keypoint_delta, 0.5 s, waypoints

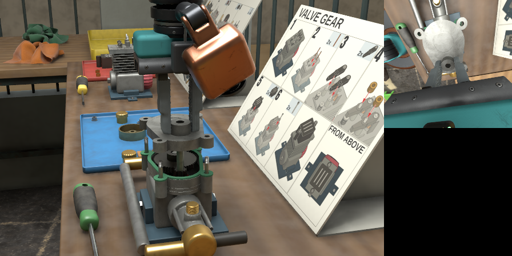R -16 219 617, 0 100 0, 97 0 24, 27. Camera 373, 0 35 94, 100 0 0

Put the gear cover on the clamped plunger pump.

R500525500526501506474501494
